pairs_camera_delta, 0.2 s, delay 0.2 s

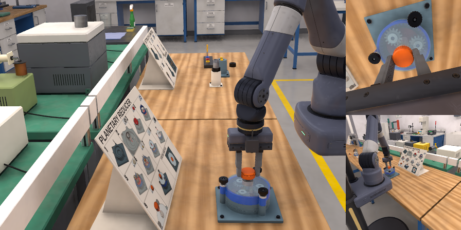R 203 152 1111, 3 93 36, 100 -3 0, 38. Base. Camera 655, -3 -93 -36

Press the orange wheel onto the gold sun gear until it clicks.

position x=+0 y=+7 z=+3 grip=-11 | base forward=+0 left=+0 turn_left=+0.0
